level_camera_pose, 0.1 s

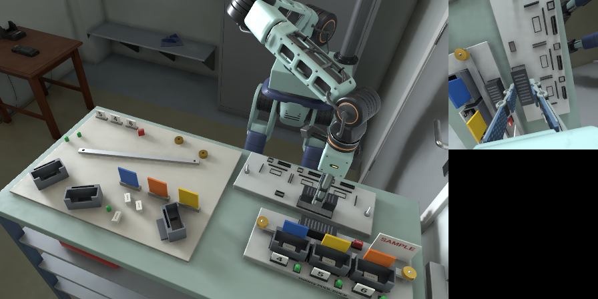R 278 659 526, -1 100 1, 40 -1 92, 33. Base. Camera 1616, 3 70 72, 100 -5 0
R570665381499600501540499592033 B500500500

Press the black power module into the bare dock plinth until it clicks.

R569667381500600501541499591000
